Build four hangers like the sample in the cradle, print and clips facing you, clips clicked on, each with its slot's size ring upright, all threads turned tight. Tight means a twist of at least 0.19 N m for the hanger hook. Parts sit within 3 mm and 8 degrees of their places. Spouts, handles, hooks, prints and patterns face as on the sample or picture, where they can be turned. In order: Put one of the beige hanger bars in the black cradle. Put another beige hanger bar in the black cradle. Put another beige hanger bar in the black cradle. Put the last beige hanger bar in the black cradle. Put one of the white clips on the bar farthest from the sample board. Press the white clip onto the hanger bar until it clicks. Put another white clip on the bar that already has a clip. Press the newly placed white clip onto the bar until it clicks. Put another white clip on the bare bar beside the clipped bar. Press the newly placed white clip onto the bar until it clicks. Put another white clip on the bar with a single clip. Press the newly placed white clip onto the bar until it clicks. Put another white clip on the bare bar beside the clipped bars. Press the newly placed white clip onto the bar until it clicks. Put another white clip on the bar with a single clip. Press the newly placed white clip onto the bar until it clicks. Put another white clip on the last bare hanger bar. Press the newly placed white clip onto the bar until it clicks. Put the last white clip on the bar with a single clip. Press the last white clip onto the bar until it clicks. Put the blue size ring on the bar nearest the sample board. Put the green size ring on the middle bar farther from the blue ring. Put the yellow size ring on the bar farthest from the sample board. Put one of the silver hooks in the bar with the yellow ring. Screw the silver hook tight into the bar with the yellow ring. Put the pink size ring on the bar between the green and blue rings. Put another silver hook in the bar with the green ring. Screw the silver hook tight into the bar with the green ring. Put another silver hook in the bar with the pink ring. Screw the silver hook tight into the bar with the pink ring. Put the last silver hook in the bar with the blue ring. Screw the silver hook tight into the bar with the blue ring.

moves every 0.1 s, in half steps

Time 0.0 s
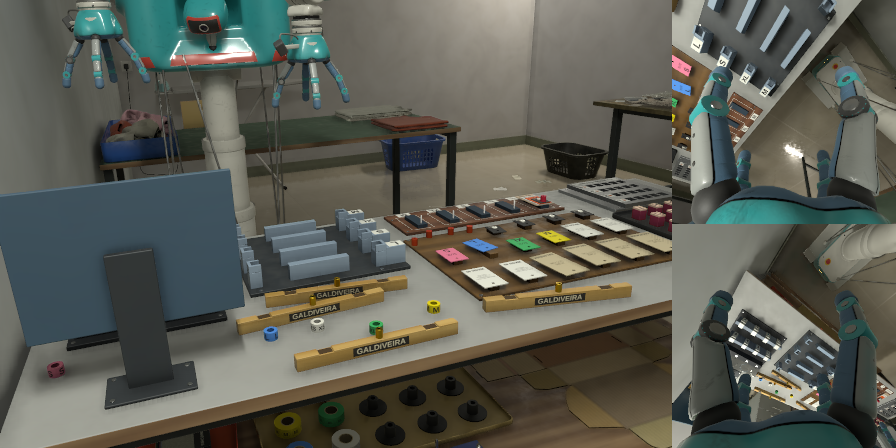C519 R387518526500600500598500521126t500427623i572500623m500572623r428500623e349418568 L483532539500600500402500481126t500573623i573500623m500427623r427500623e525472598

R500496502 L500496502
B500500502
B500500508
R500498502 B499500517
B498500527
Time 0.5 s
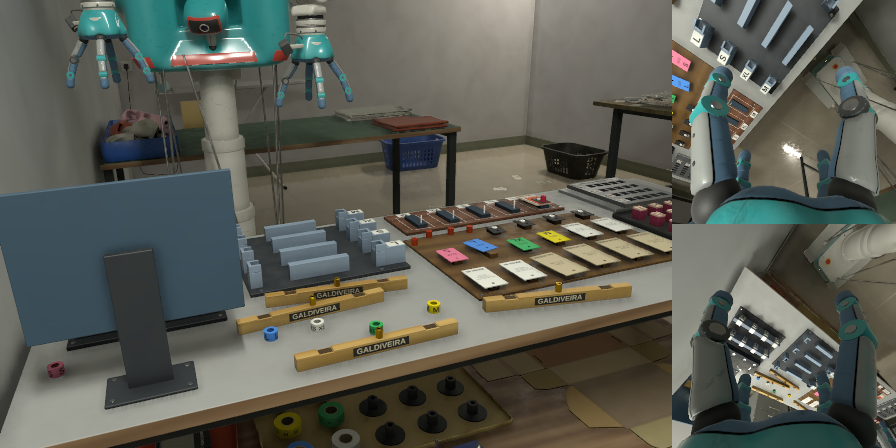C519 R390518525500600500597500523126t500427623i572500623m500572623r428500623e350418567 L486532541500600500403501478126t500573623i573500623m500427623r427500623e525471601

L501498506 B498501534
R501496504 B498502541
L502498502 B498504548
B497505556
R502498500 B497507562
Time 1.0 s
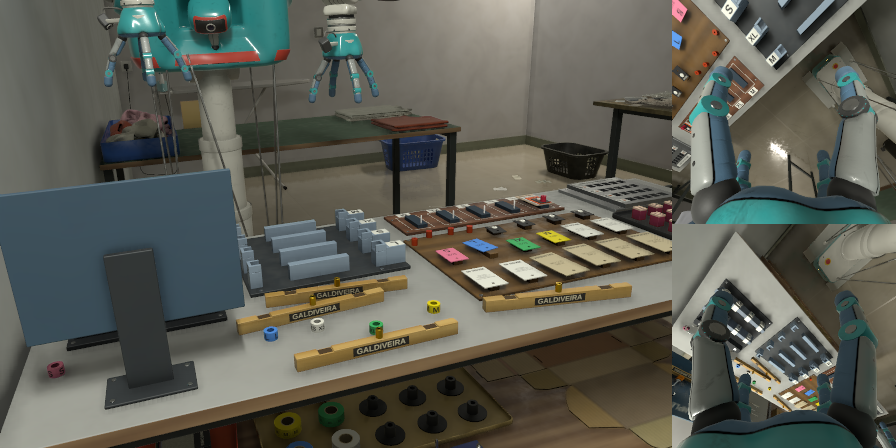C519 R410518525500600500592500539126t500427623i572500623m500572623r428500623e363418559 L502532556500600500408500462126t500573623i573500623m500427623r427500623e531472620

B497509567
B497511572
R502498498 L502498500 B496514577
R502498500 B496516581
B497519585
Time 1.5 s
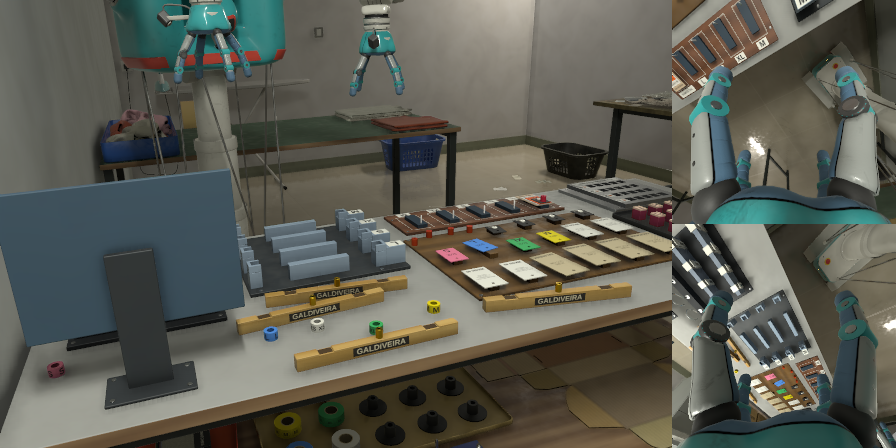C519 R441518530500600500579500562126t500427623i572500623m500572623r428500623e386418551 L522532584500600500421500439126t500573623i573500623m500427623r427500623e534472652

B498521589
R502498500 B498524589
L500498500 B499527590
B501530589
B501533581
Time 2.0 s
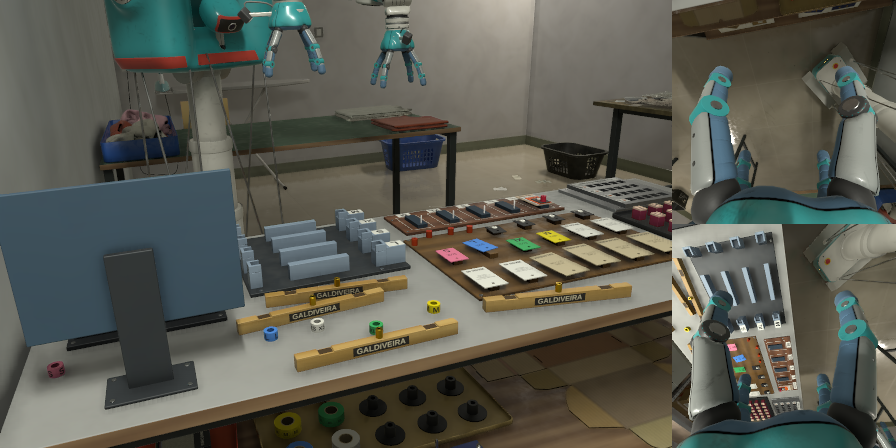C519 R479518547500600500554500584126t500427623i572500623m500572623r428500623e419418548 L537532624500600500445500416126t500573623i573500623m500427623r427500623e526472692

B501535569
B500538565
B500541563
B500543559
B500545555
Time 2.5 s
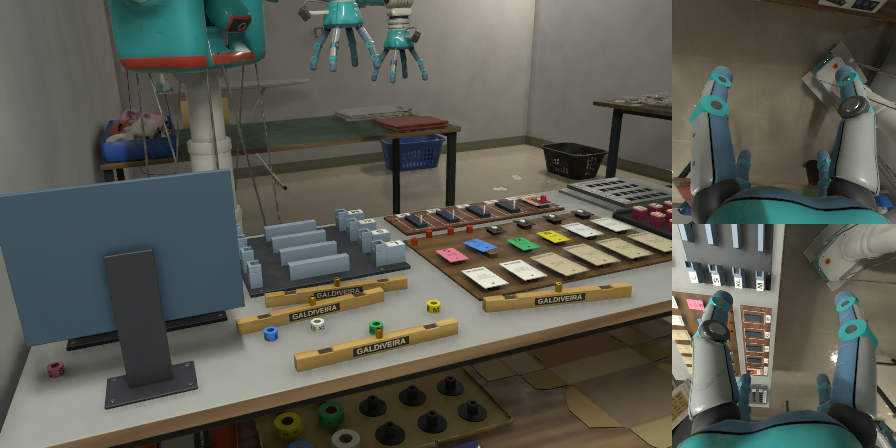C519 R504518566500600500531500595126t500427623i572500623m500572623r428500623e447418553 L541532656500600500468500405126t500573623i573500623m500427623r427500623e512472719

B499548545
B499550536
B499552534
L498496502 B499553528
B499555511
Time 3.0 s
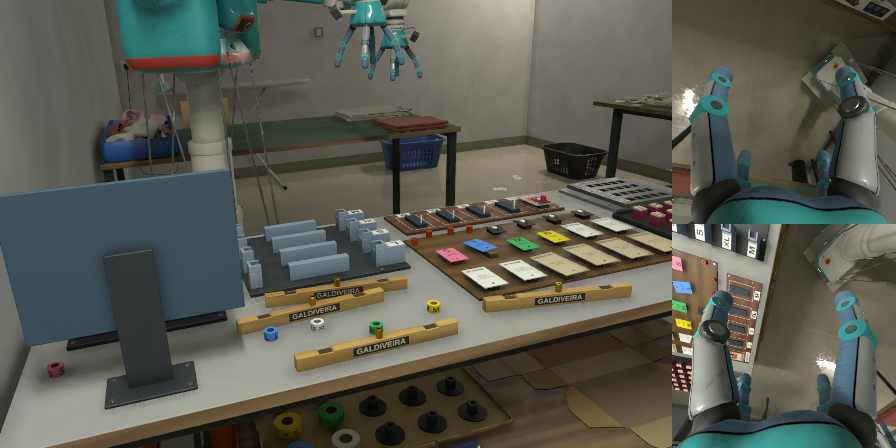C519 R516518580500600500518500598126t500427623i572500623m500572623r428500623e463418560 L540532673500600500481500402126t500573623i573500623m500427623r427500623e501471734

R499500496 B499556506
hold
R494494501 B503557498
B512557490
L504500499 B524557479
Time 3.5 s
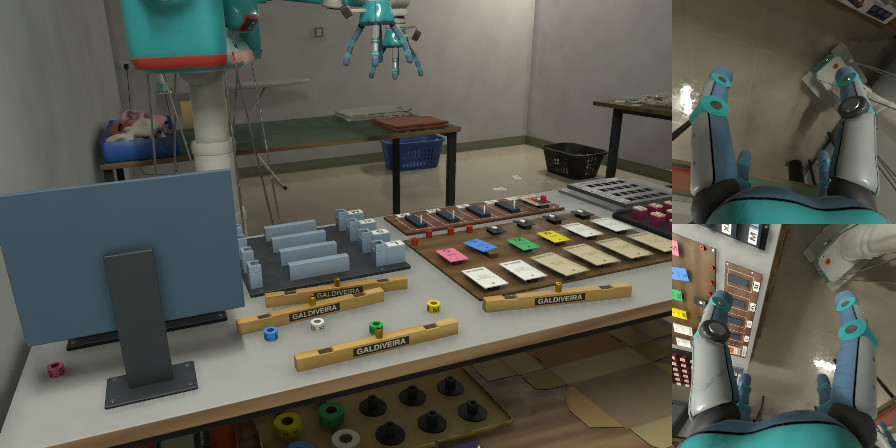C519 R522517583501600500513500599126t500427623i572500623m500572623r428500623e470418561 L543532678501600500486500401126t500573623i573500623m500427623r427500623e500471737

B534556472
R507502495 B542555468
R498498500 B550554462
B556552459
B561550458
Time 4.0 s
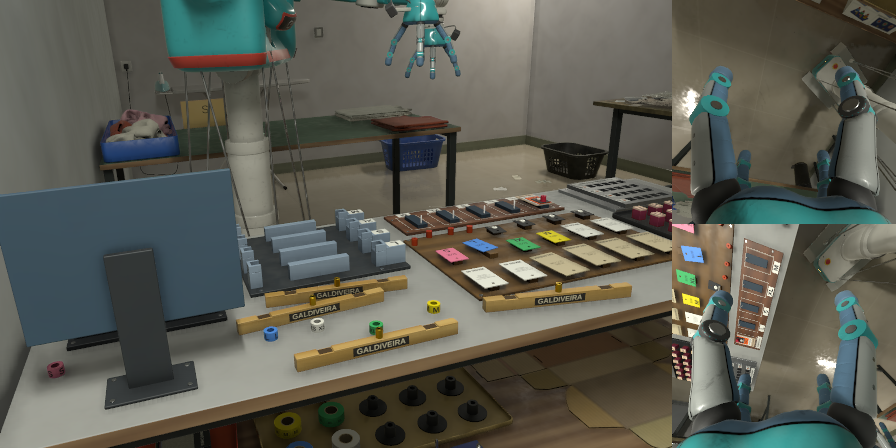C519 R545518577500600500516500599126t500427623i572500623m500572623r428500623e492418556 L567532671500600500483500401126t500573623i573500623m500427623r427500623e527471731

B565548457
L502500498 B565546456
L498498500 B565544456
B563542458
B558540460
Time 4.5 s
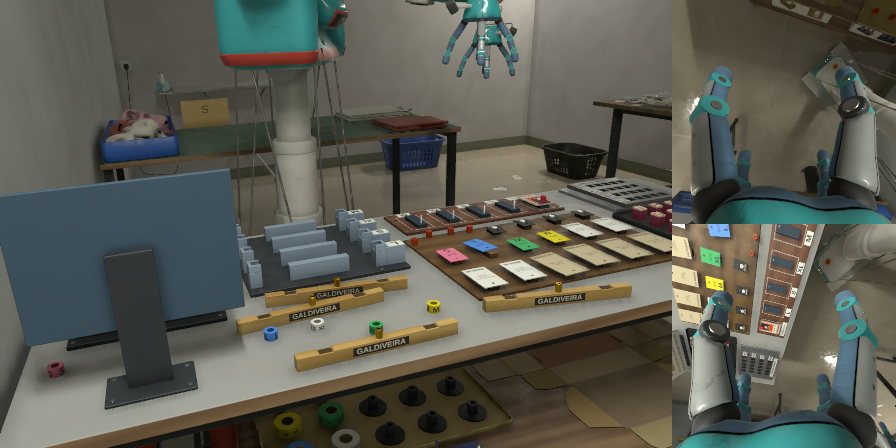C519 R578518564500600500521500598126t500427623i572500623m500572623r428500623e522417547 L606532657500600500478500403126t500573623i573500623m500427623r427500623e565471720

B550538461
B543537463
B533536465
R492494500 B523536468
B512535470
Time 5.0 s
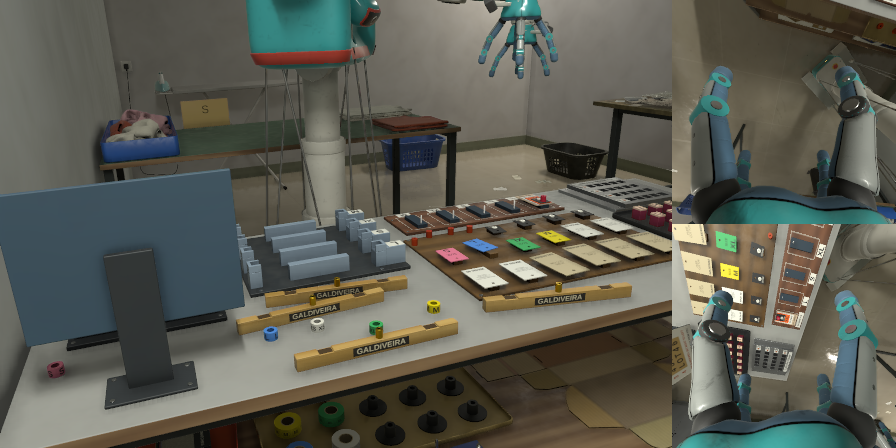C519 R594518557500600500524500597126t500427623i572500623m500572623r428500623e538417541 L624533649500600500475500403126t500573623i573500623m500427623r427500623e588471713

hold
B498500500
B491499502
B489499500
hold
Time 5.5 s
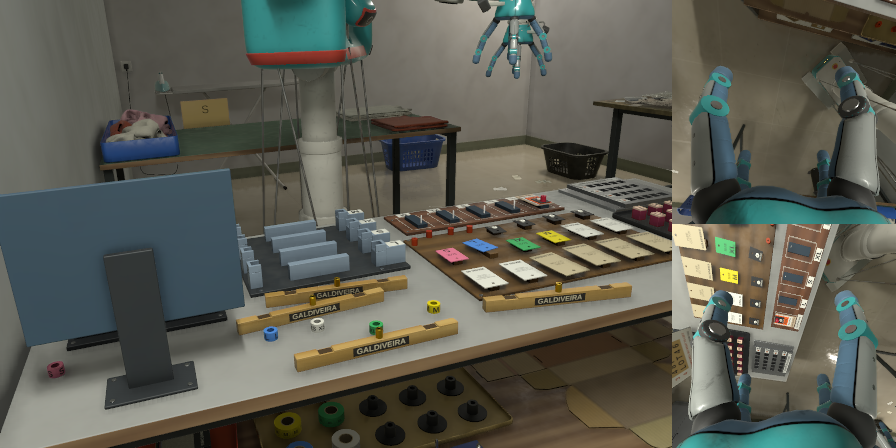C519 R589518557500600500525500597126t500427623i572500623m500572623r428500623e536417541 L621532649500600500474500403126t500573623i573500623m500427623r427500623e587472712

hold
hold
hold
hold
hold
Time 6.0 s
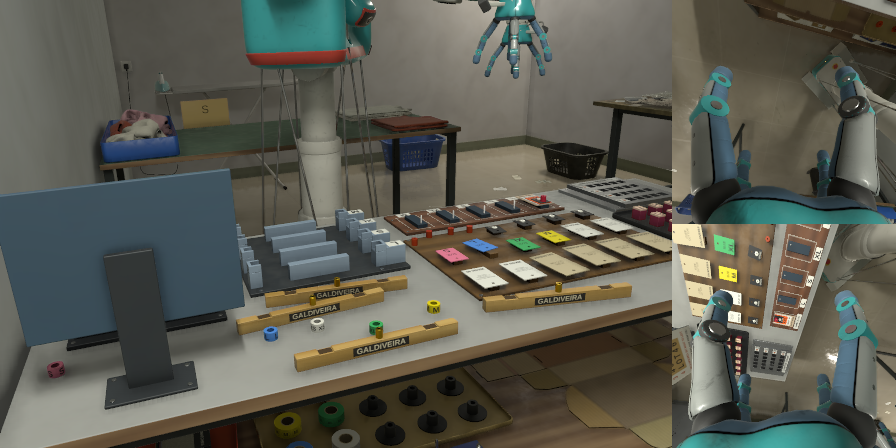C519 R590518558500600500524500597126t500427623i572500623m500572623r428500623e536417542 L621532650500600500475500403126t500573623i573500623m500427623r427500623e585471713

hold
hold
hold
B500500500
hold
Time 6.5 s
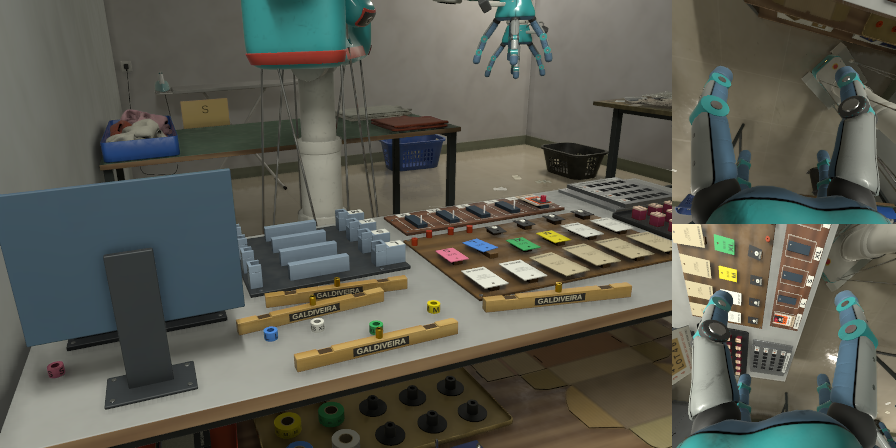C519 R590518558500600500524500597126t500427623i572500623m500572623r428500623e536417542 L621532650500600500475500403126t500573623i573500623m500427623r427500623e585472713

hold
hold
hold
hold
B499500500
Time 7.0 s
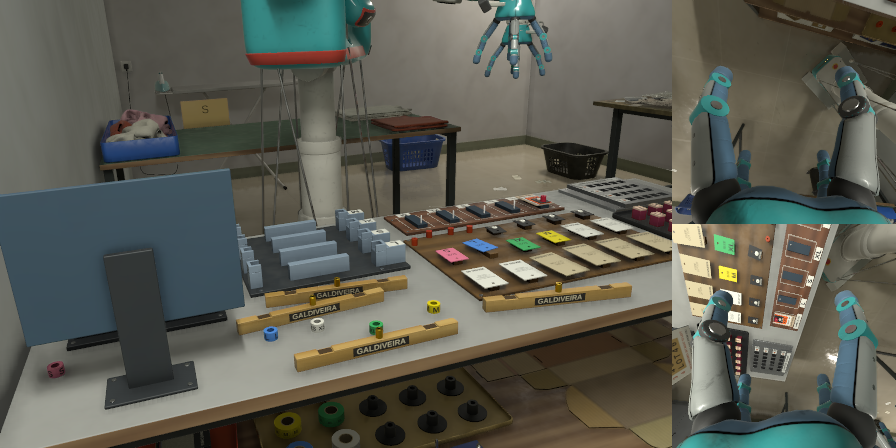C519 R590518558500600500524500597126t500427623i572500623m500572623r428500623e536417542 L621532650500600500475500403126t500573623i573500623m500427623r427500623e585472713

B496500500
B495500501
B495500501
Rt500503500i497500500m500497500r503500500 L496498501 B500500500
Rt500512500i489500500m500488500r511500500 L488506512500498500500
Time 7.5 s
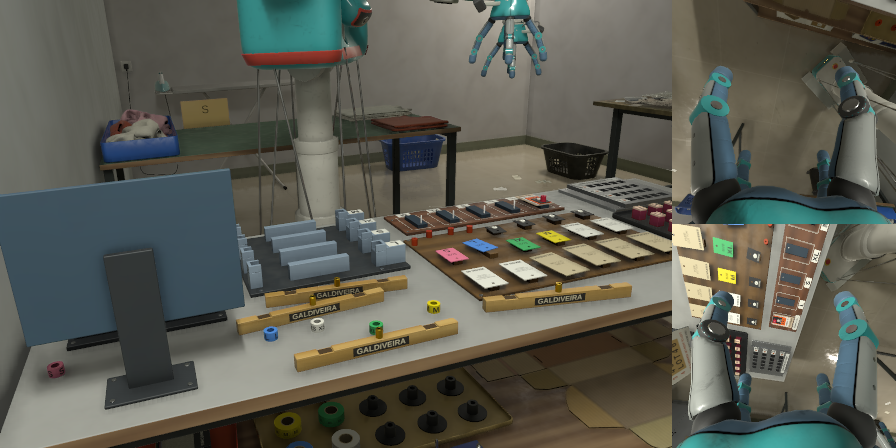C519 R588517558500600500524500597126t500430623i570500624m500570624r430500624e535417542 L619532651501600500475500403126t500573623i573500623m500427623r427500623e584472714

Rt500512500i488500500r512500500 L475516526500494500500
Rt500510499i490500499m500490499r510500499 L450528548500490500500
Rt500506499i490500499m500490499r510500499 L427534566500486500500
Rt500505500i489500500m500489500r511500500 L419540576500482500500
Rt500505500i488500500m500488500r512500500 L416546580500482500500
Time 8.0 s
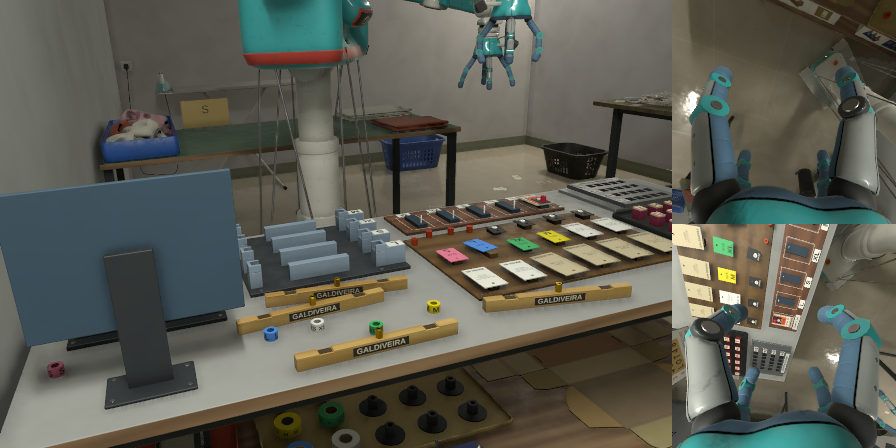C519 R589518558500600500524500597097t500444623i554500623m500554623r446500623e535417542 L605540664501600500485500401126t500573623i573500623m500427623r427500623e579475730

Rt500506500i488500500m500488500r512500500 L416550578500482500500
Rt500507500i488500500m500488500r512500500 L416548578500482502500
Rt500508500i488500500m500488500r512500500 L414546581500482502500
Rt500509500i488500500m500488500r512500500 L414546581500482500500
Rt500509500i489500500m500489500r511500500 L414548580502482500500
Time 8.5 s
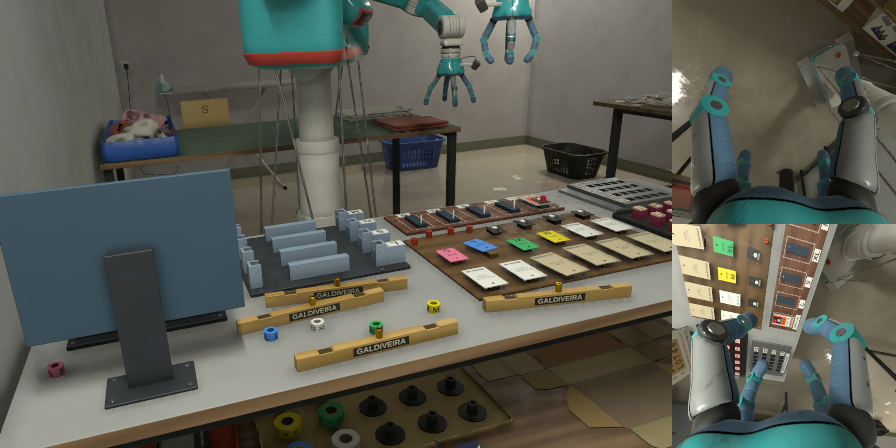C519 R589518558500600500524500597068t500455623i536500623m500536623r464500623e535418542 L583554685500600500502500400126t500573623i573500623m500427623r427500623e566478752

Rt500512500i495500500m500495500r505500500 L416548580502482500500
Rt500512500i496500500m500496500r504500500 L416548578500482500500
Rt500505500i496500499m500496499r504500499 L414548580500482500500
Rt500511497i480500493m500480493r520500493 L414546580500484500500
Rt500503500i498500500m500498500r502500500 L414546580500482500500
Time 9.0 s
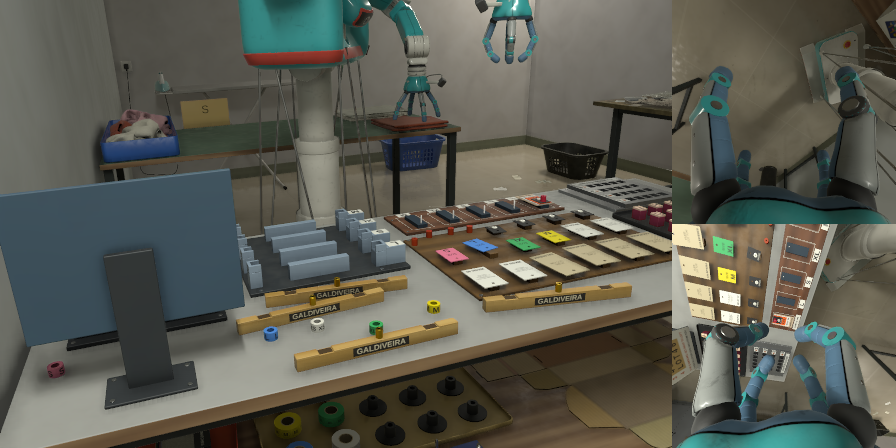C519 R589518558500600500524500597036t500472622i520500620m500520620r480500620e535418542 L559569708501600500520500402126t500573623i573500623m500427623r427500623e548477768

Rt500512496i487500495m500487495r514500495 L419544576500482500500e442486536
Rt500499501i509500503m500509503r491500503 L426542572500482500500e450488527
L438534558500486500500e459492521
L453526544500488500500
Rt500498501 L470516529
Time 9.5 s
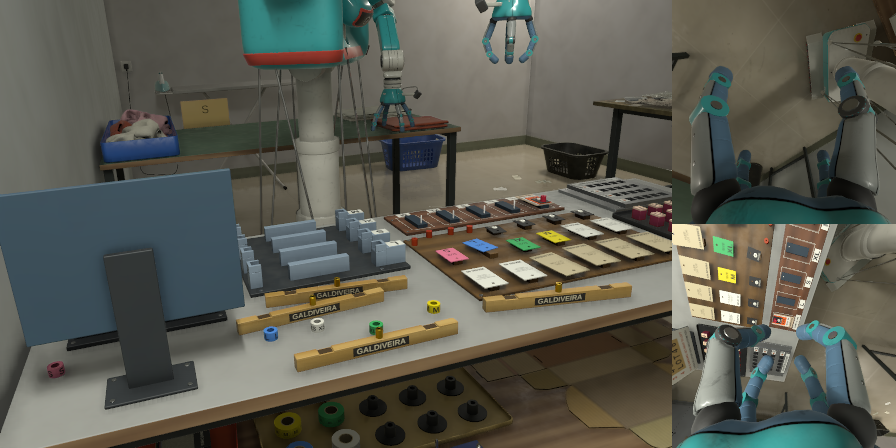C519 R589518558500600500524500597042t500472623i527500623m500527623r473500623e535418542 L542579724500600500534500406126t500573623i573500623m500427623r427500623e536475775

L485506515500496500500
hold
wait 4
R498496500
hold
L498496500
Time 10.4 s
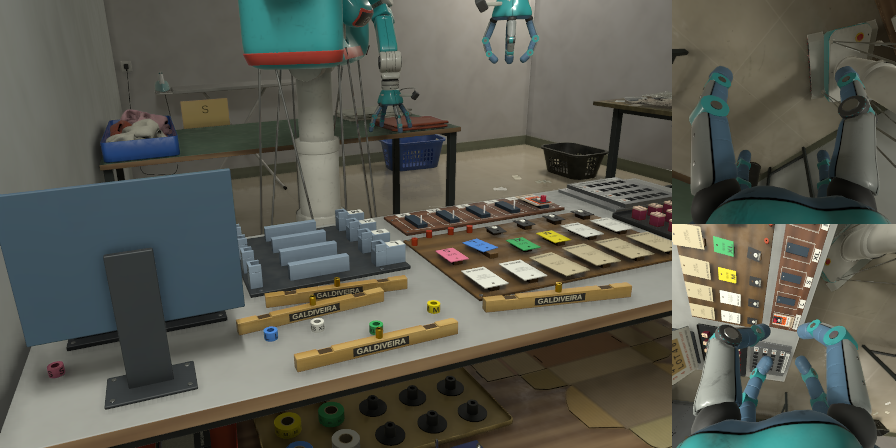C519 R589518558500600500524500597044t500471623i528500623m500528623r472500623e535417542 L541580725500600500534500406126t500573623i573500623m500427623r427500623e534474776

R498496502
hold
L500498500
R500500502502500500500
R500504510508502500500
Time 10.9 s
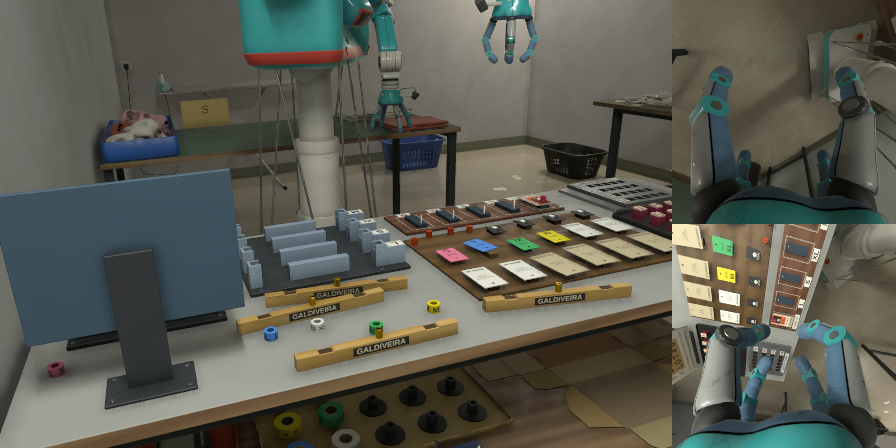C519 R589518558500600501524499597044t500471623i528500623m500528623r472500623e535417542 L541579725500600500534500406126t500573623i573500623m500427623r427500623e534474776

R504510523517502497500
R508514534526504493500e502520478
R512518543534508490500e503526474
R519516548541512487500e501534464
R530512548548518485500e498542455
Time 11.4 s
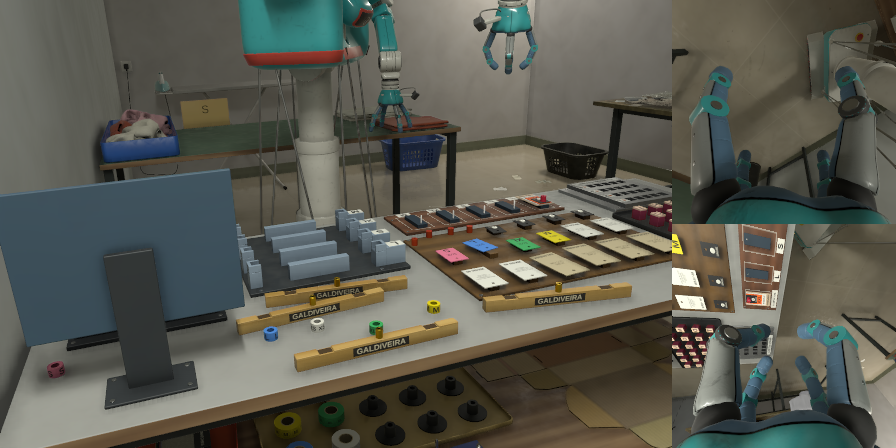C519 R592522569508596526529473592044t500471623i528500623m500528623r472500623e535424535 L541579725500600500534500406126t500573623i573500623m500427623r427500623e534474776

R539506540551524479500e495550448
R550500526550532475500e490554443
R558496505546542474500e485562438
R564496475542550473500e479566437
R564502439535560474500e471570436
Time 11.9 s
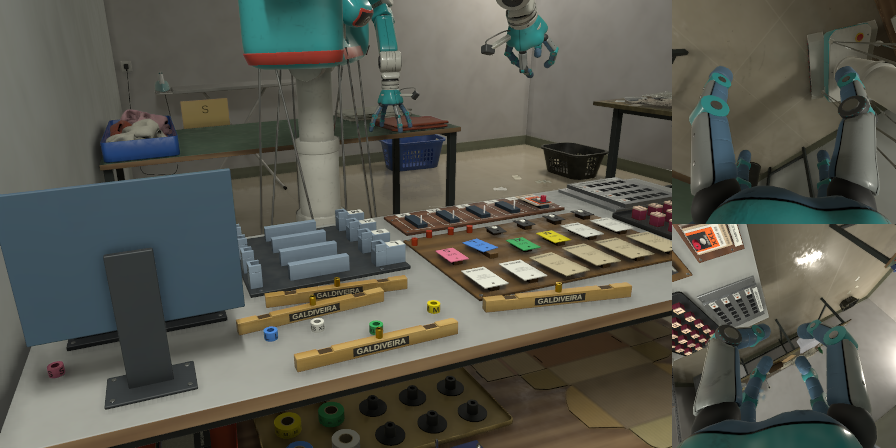C519 R609522571545570555544428554044t500471623i528500623m500528623r472500623e532438521 L541579725500600500534500406126t500573623i573500623m500427623r427500623e534474776

R556512405526568480500e463570436
R540526373518574489500
R516540348511576498500e450564442
R487556331502578509500e443562445
R454572324498576522500e438554450
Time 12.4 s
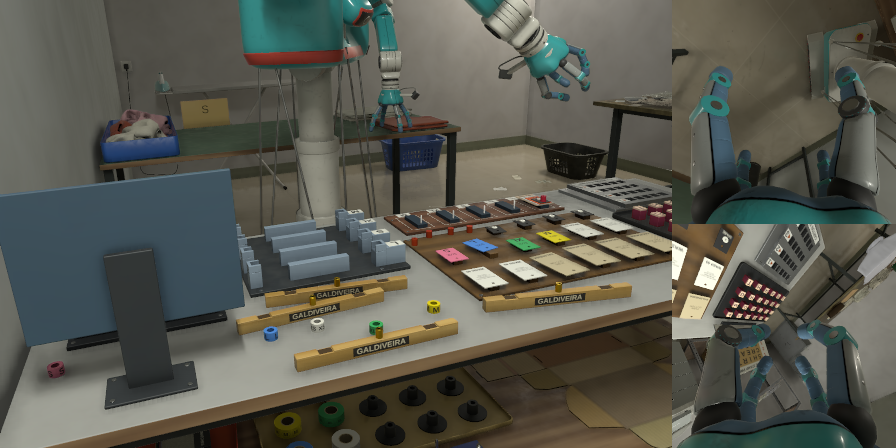C519 R615533532574565518564424508044t500471623i528500623m500528623r472500623e520455505 L542579725500600500534500406126t500573623i573500623m500427623r427500623e534474776

R420582330498570532500e434550453
R397582346499562538500e432542461
R376580367500554545500e435536467
R362572389503546549500e436528472
R357562416509538549500e435520476
